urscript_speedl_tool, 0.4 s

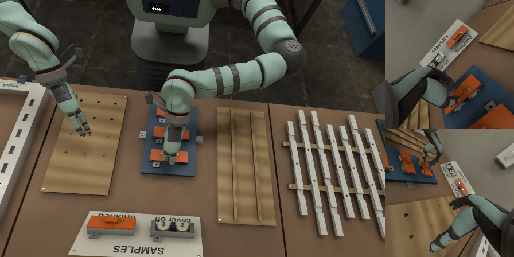R -247 576 297, 1 100 0, 44 -1 -90, 81, tips 12 -10 103, 20 89 104, 5 90 106. L 1 618 217, -1 100 -1, 3 1 100, 22, tips 12 -23 104, 20 -57 105, 5 -57 105. Camera 677, 10 90 43, 99 -11 0

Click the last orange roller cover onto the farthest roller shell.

speedl(in_tool([0.000, -0.001, 0.000, 0.00, 0.00, 0.00]), a=5) # right
rq_move(0) # right
set_thumb([0.000, 0.000, 0.000]) # right
set_index([0.000, 0.000, 0.000]) # right
set_middle([0.000, 0.000, 0.000]) # right
speedl(in_tool([-0.174, 0.044, -0.043, 0.00, 0.00, 0.00]), a=5) # left
rq_move(14) # left
set_thumb([0.001, 0.057, -0.001]) # left
set_index([0.000, -0.053, 0.001]) # left
set_middle([0.000, -0.057, 0.000]) # left
